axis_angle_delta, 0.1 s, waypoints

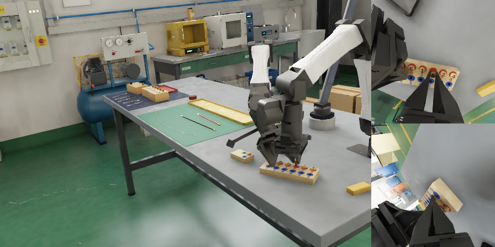R 398 196 27, 3 76 -65, -20 -63 -75, 0. L 339 239 41, 0 0 -100, -51 86 0, 13. Camera 953 937 493, -34 -88 -32, -91 39 -11

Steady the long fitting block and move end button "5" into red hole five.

right position: 0.0 0.0 0.1; rotation: -0.88 0.36 -0.32 0.3
left position: 0.0 0.0 -0.1; rotation: 0.74 0.50 -0.44 0.5; gripper: 0.4
